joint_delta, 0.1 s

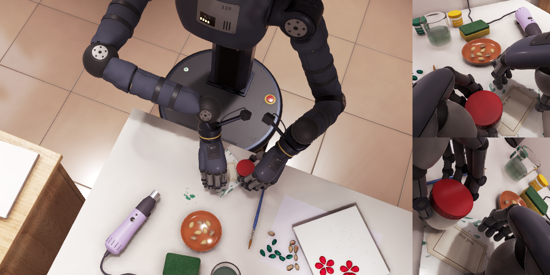R joints 88 3 -98 95 52 -66 71, 489 154 783, 0 0 -100, 85 52 0, 64, tips 15 8 125, 21 87 125, 4 87 126, -12 86 122, -27 87 110. L joints 9 31 9 127 54 -89 32, 465 231 807, 0 -51 -86, -100 0 0, 43, tips 15 -17 124, 21 -75 125, 4 -75 125, -12 -68 122, -28 -70 109. Torso joints 538. Camera 975 286 2167, -38 -13 -92, -37 93 2

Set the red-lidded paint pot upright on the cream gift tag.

R520545519537509498488503t500499500i500501500m500501500r500501500l500503499 L504497492501493500505485t501489498i500507499m500505499r500500500l500500500
